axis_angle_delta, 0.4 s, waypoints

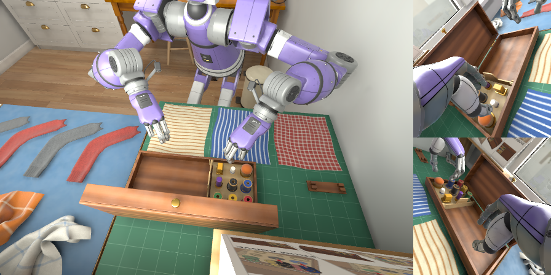R 532 45 903, 11 13 -99, 63 76 17, 35, tips 15 22 124, 23 72 126, 6 72 125, -10 40 66. L 496 281 878, 8 -3 -100, -91 41 -8, 40, tips 15 -19 124, 24 -74 125, 7 -75 125, -10 -40 66. Base. Camera 815 311 1379, -54 -22 -81, -37 93 0

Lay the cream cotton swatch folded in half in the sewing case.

right position: 0.0 0.0 0.0; gripper: 3.5; thumb: 0.0 0.0 0.0; index: 0.0 0.0 0.0; middle: 0.0 -0.1 0.0; ring: 0.0 0.0 0.0
left position: -0.1 -0.6 0.0; rotation: -0.21 -0.21 0.95 2.1; gripper: 4.1; thumb: 0.0 0.0 0.0; index: 0.0 0.0 0.0; middle: 0.0 0.0 0.0; ring: 0.0 -0.1 0.0
base: 0.0 0.0 0.0
